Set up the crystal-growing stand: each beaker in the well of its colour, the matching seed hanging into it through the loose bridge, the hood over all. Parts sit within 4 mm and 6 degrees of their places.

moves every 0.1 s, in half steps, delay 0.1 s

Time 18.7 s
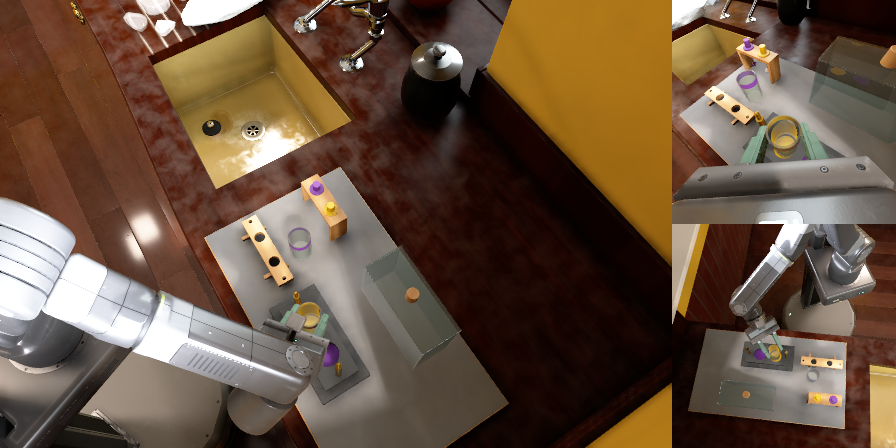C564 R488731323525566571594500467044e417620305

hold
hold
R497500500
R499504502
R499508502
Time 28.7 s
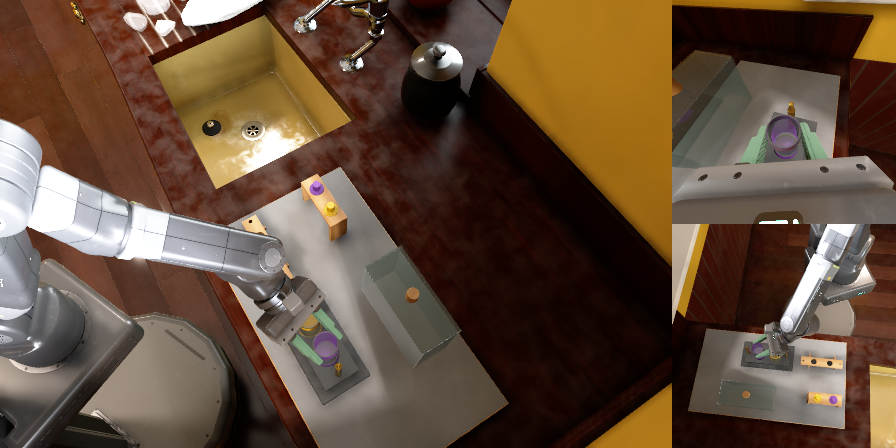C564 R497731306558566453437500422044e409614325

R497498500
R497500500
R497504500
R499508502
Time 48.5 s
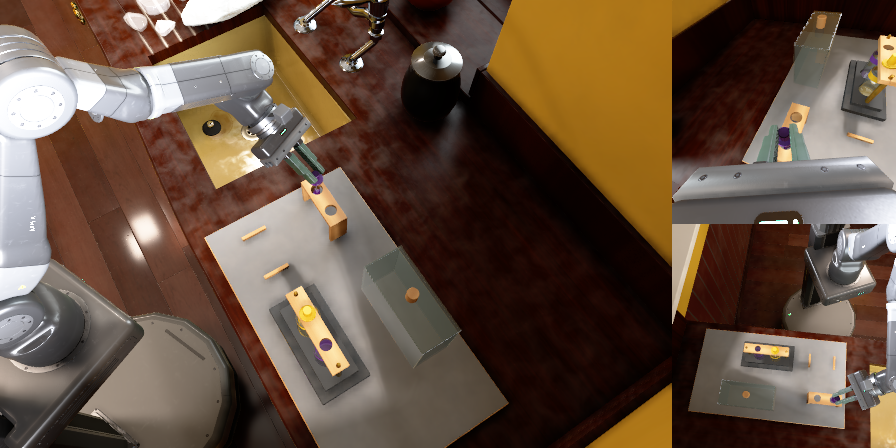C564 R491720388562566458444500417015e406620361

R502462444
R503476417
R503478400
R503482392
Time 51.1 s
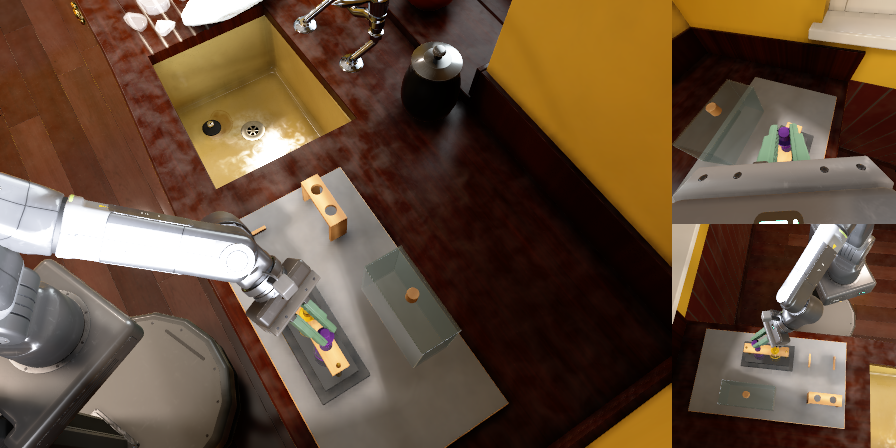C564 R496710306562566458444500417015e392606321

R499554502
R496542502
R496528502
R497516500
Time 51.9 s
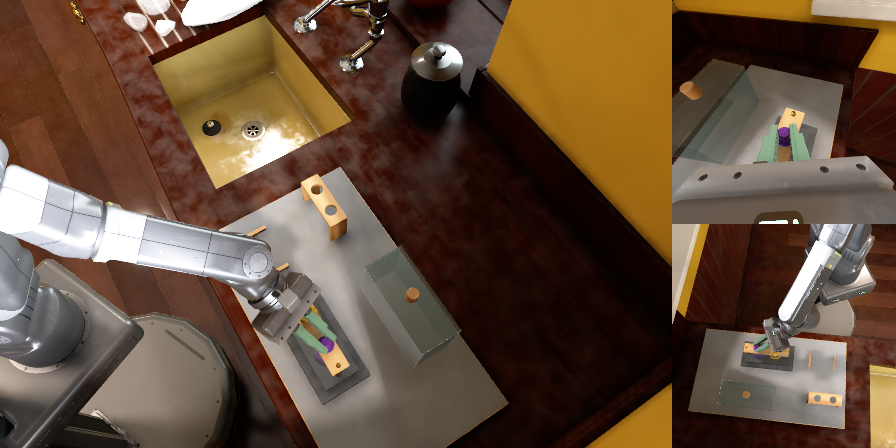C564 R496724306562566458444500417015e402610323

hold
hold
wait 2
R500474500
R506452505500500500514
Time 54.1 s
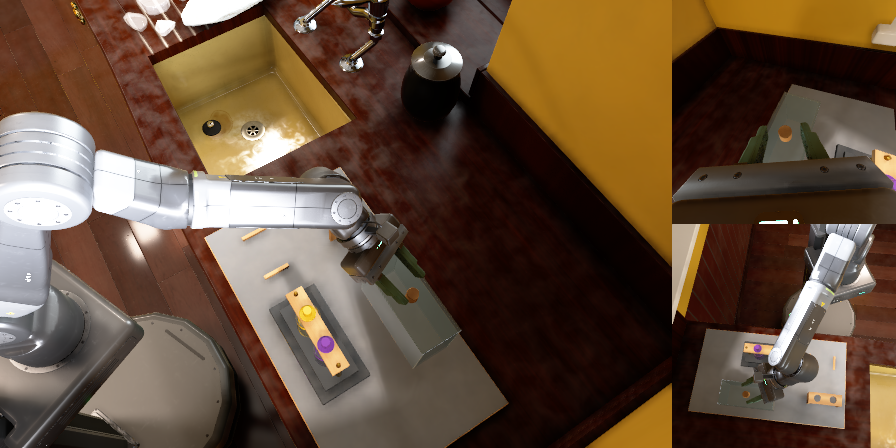C564 R533713327563566458444500417046e420621330

R508530493500500500468
R502516497
R498508499
hold
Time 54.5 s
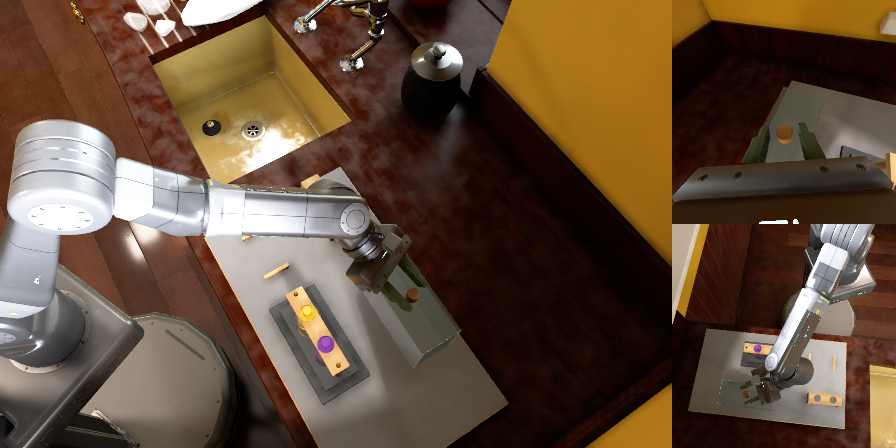C564 R534719326562566458444500417030e424624330

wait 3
R497498500500500500490
hold
hold
R497474500
R496446499
R488418496
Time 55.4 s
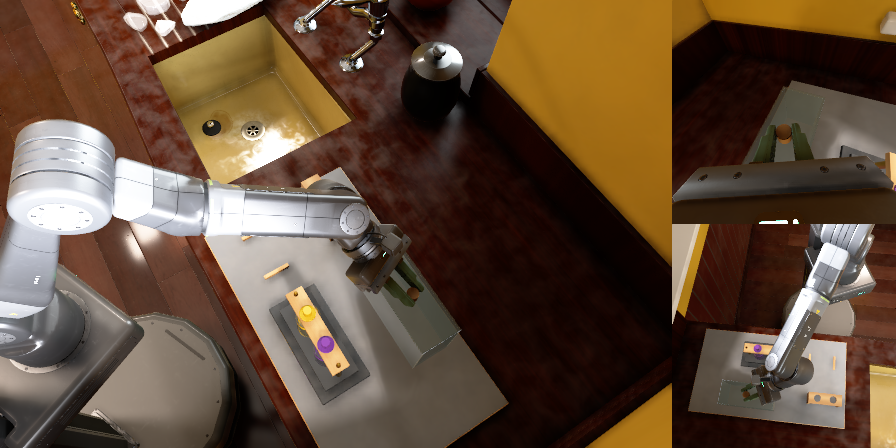C564 R534719326562566458444500417022e424624330

R473406492
R454408488
R436420482
R424432478
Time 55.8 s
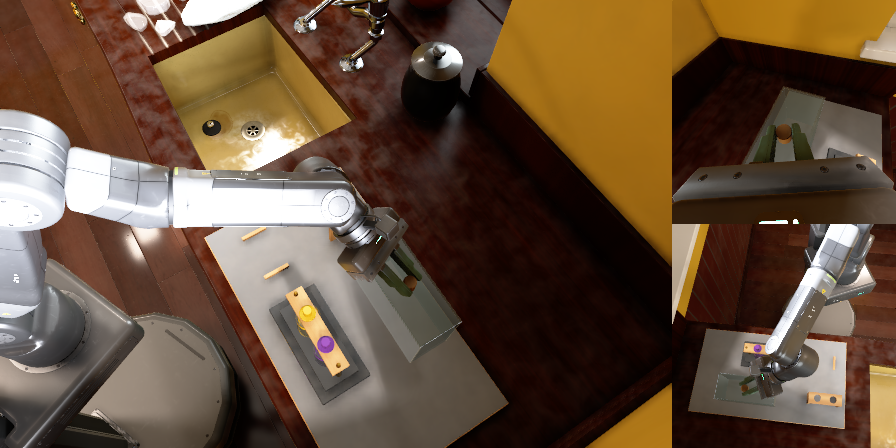C564 R529700325562566458444500417022e413616328

R418440476
R414448475
R410454473
R408464473
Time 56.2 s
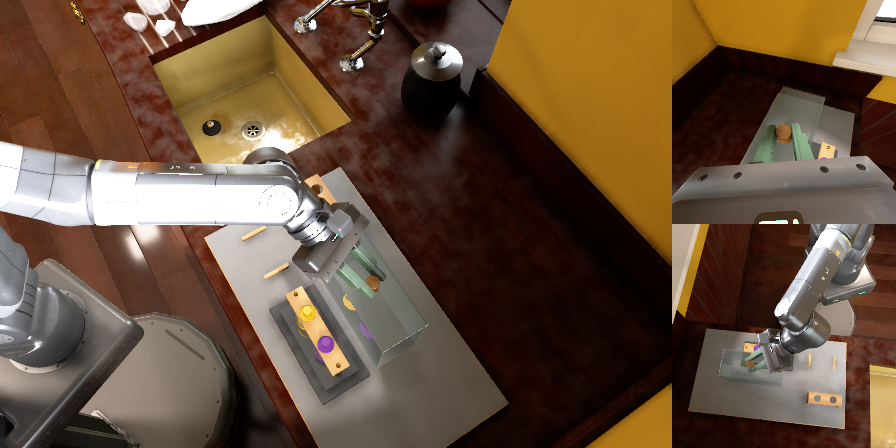C564 R513687319563566458444500417022e394607324

R409476474
R430498480500498500500
R455516486
R479516494
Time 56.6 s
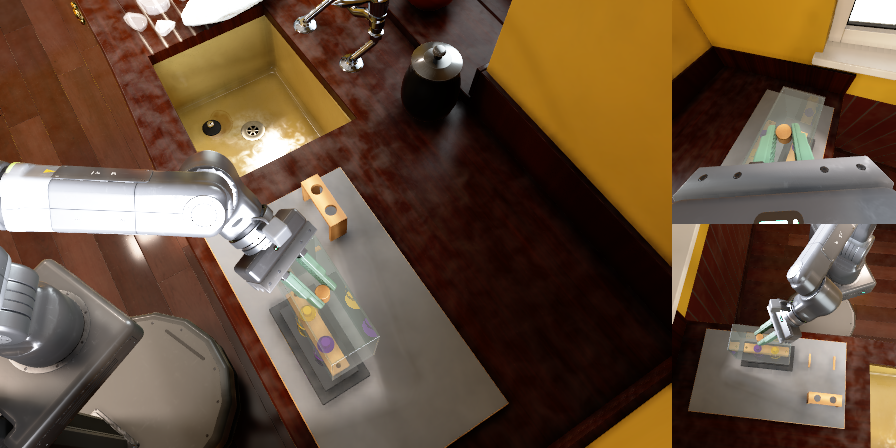C564 R496682314563566458445500417022e375602322

R493506500
hold
hold
R498514503
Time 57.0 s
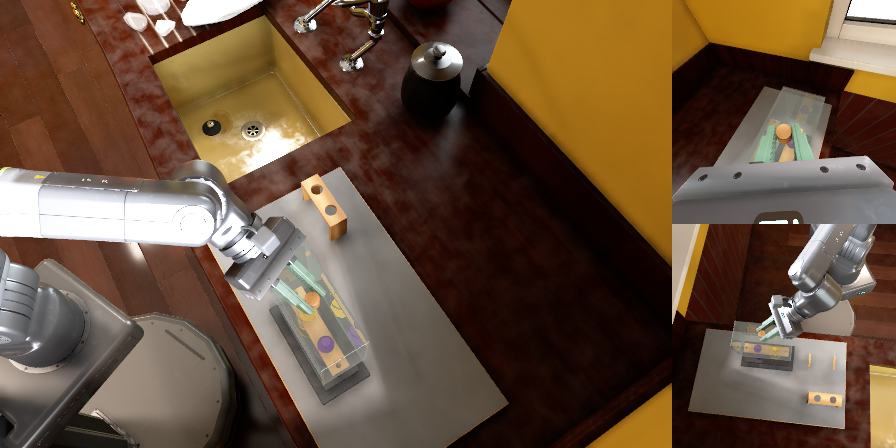C564 R492685313563566459445500416022e374602322

R498534503
R499558502
R497570500
R496578502
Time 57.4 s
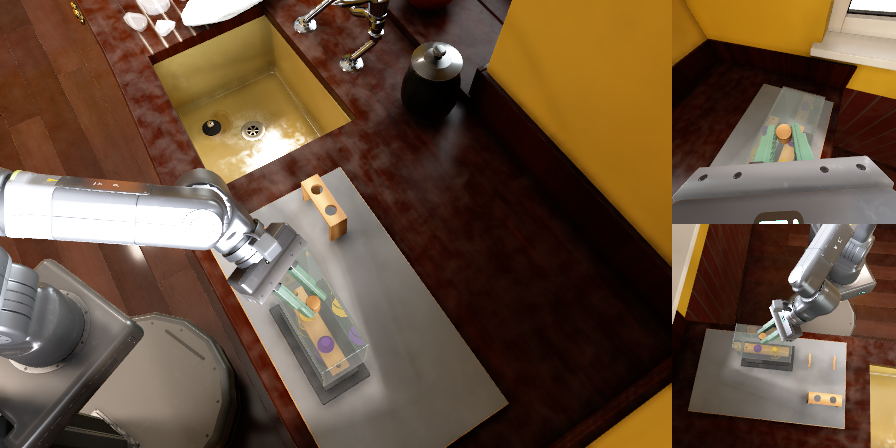C564 R492693313563566459445500416022e378603322

R496574502
R497560500
R497542500
R496520502
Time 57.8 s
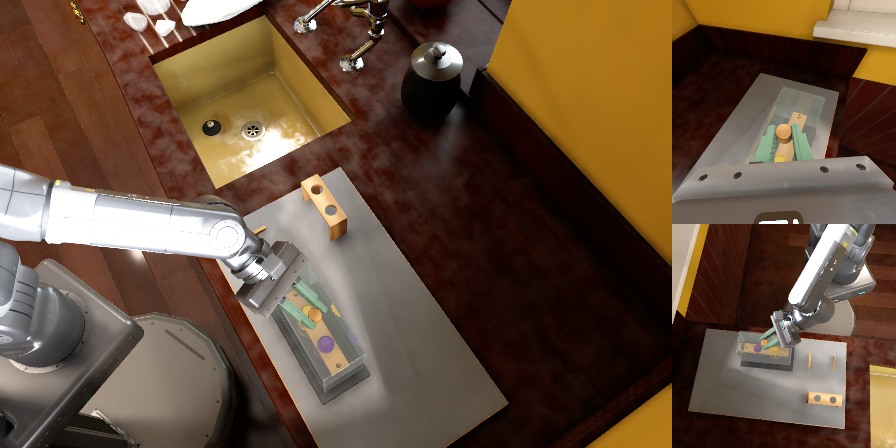C564 R493708313563566459445500416022e388605323

hold
hold
hold
hold
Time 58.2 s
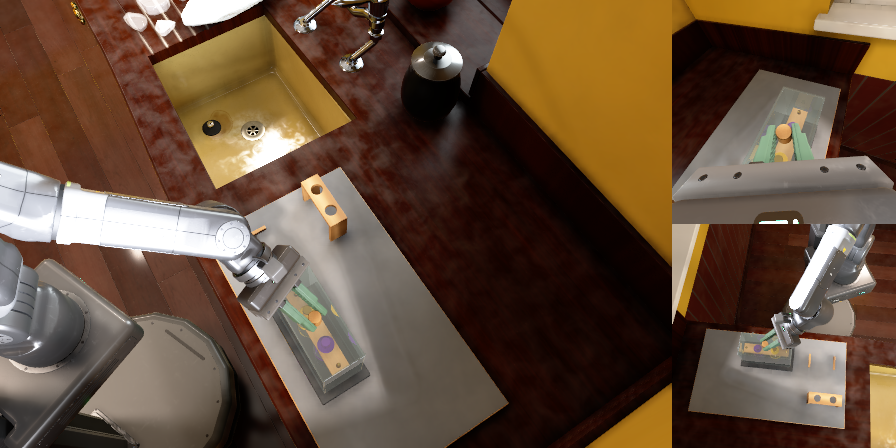C564 R492711313563566459445500416022e390606324

R497500500
R497502500
R497504500
R497506500
R497510500
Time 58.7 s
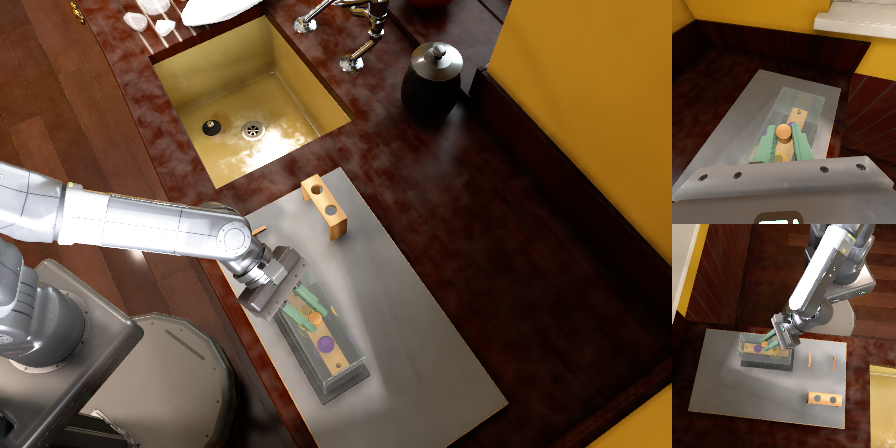C564 R492712313563566459445500416022e391606324

R496510502
R496508502
R497506500
R497504500
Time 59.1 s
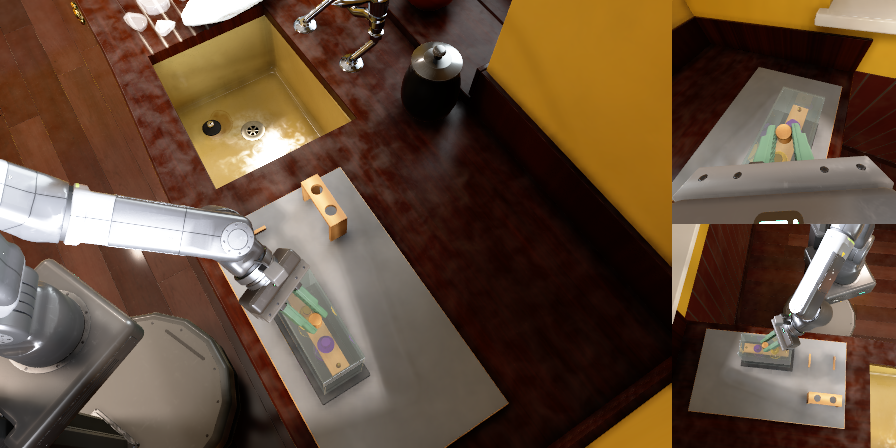C564 R492715313563566459445500416022e393607324

hold
hold
hold
R497498500500502500523
hold
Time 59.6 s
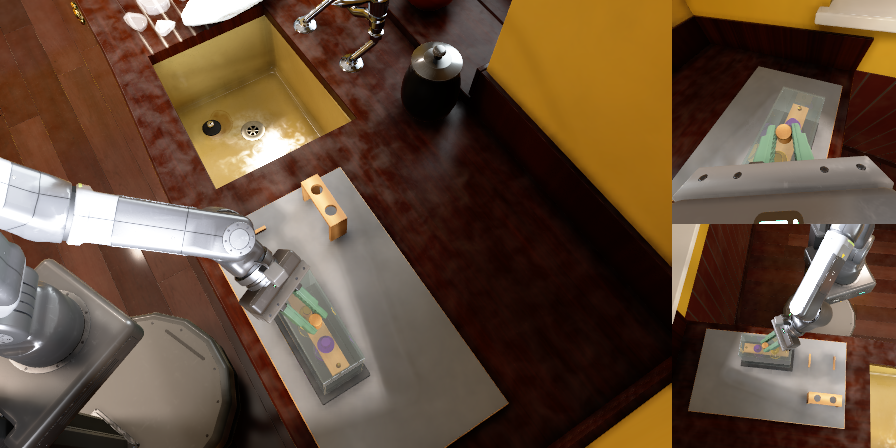C564 R492716313563566459445500416022e393607324

hold
hold
hold
hold
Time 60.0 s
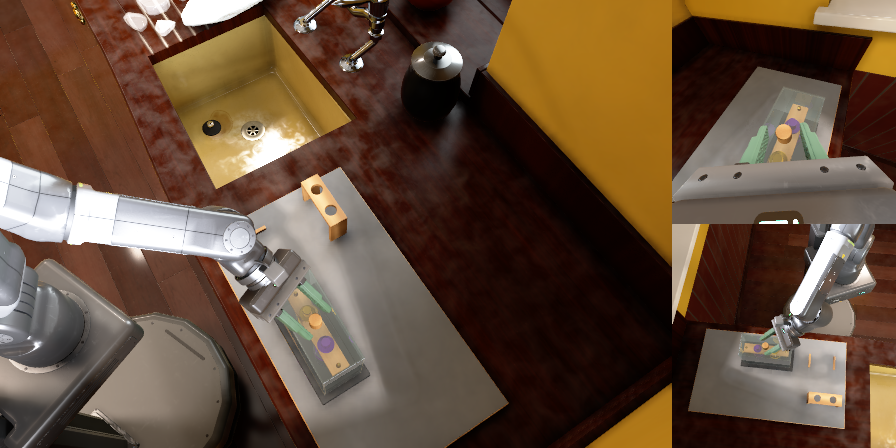C564 R492715313563566458445500417045e393607324

R497488500
R496468502
R483450510501500498536
R463440522
R445442536
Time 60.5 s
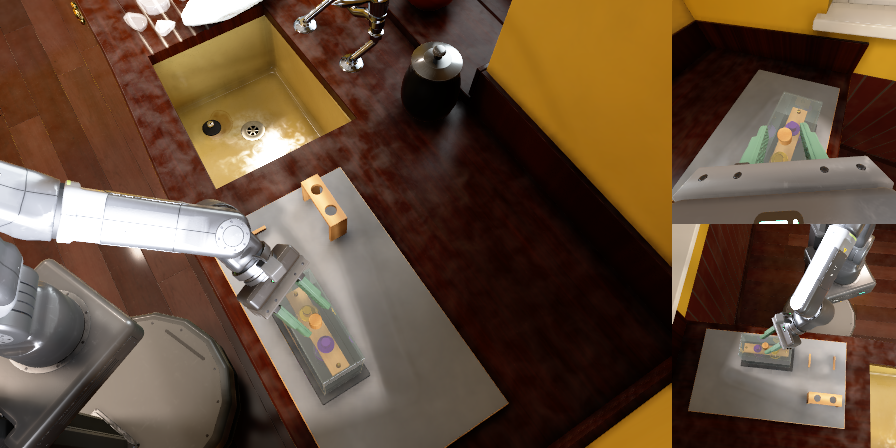C564 R491710314563566458444500417045e388605324

R432448544
R433462542
R442478537
R462492527
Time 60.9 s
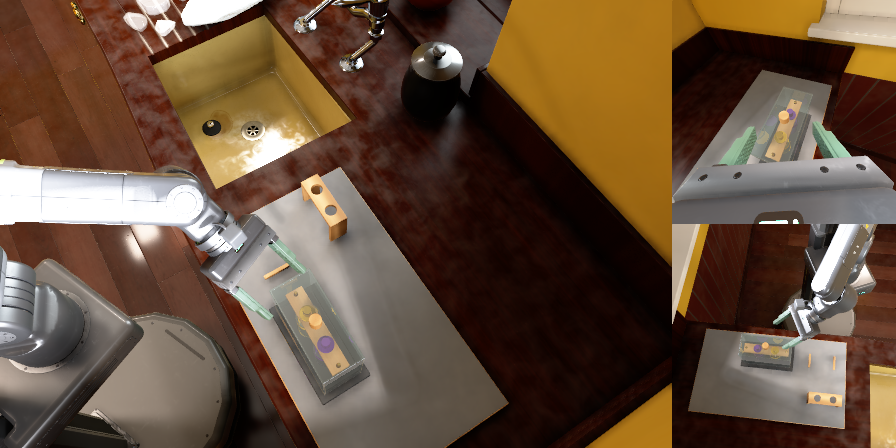C564 R478699322563566459445501417081e371602324

R483498512
hold
hold
hold
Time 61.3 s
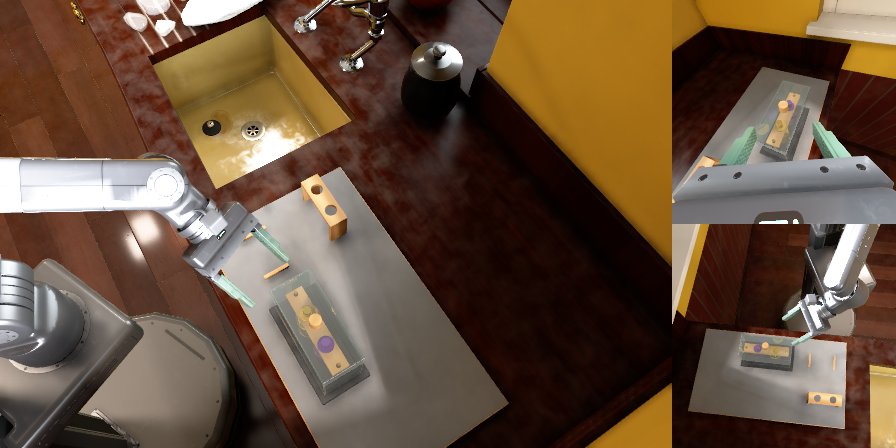C564 R473698326563566459444501417081e367601323

hold
R500500503
hold
hold
hold
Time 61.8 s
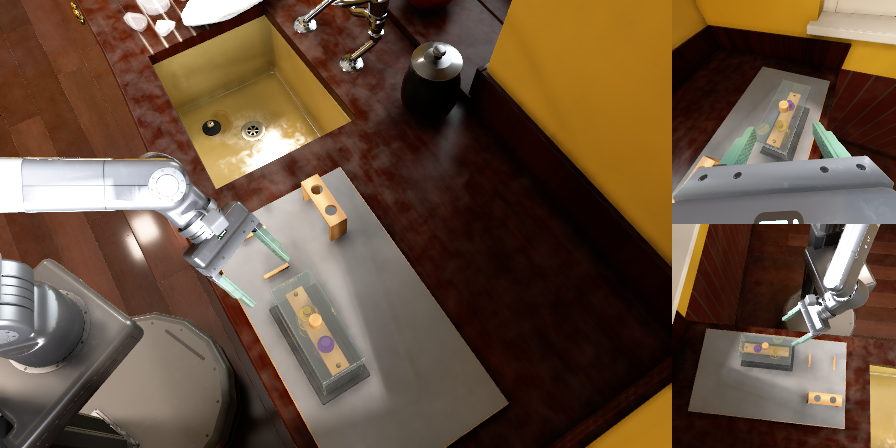C564 R474698326563566459444501417081e368601323

hold
hold
hold
hold
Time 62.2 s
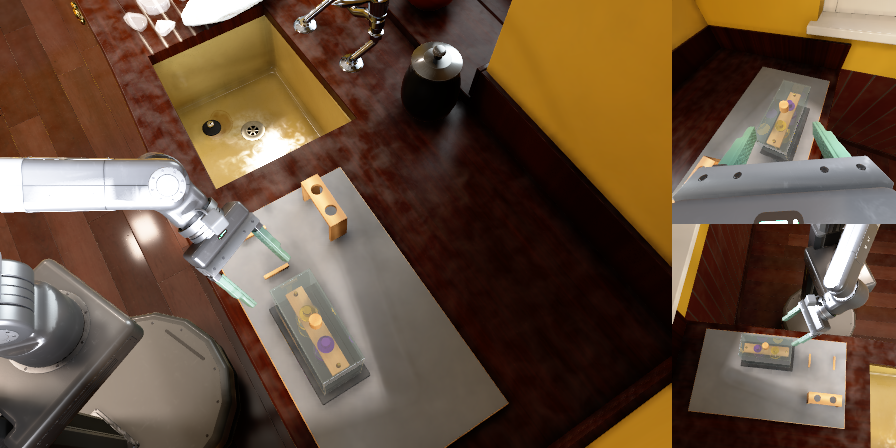C564 R474698326563566459444501417081e368601323

hold
hold
hold
hold
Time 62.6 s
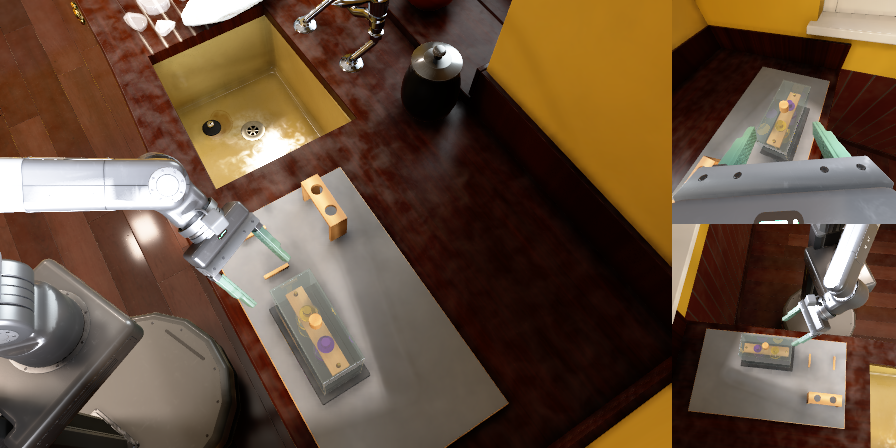C564 R474698326563566459444501417081e368601323

done
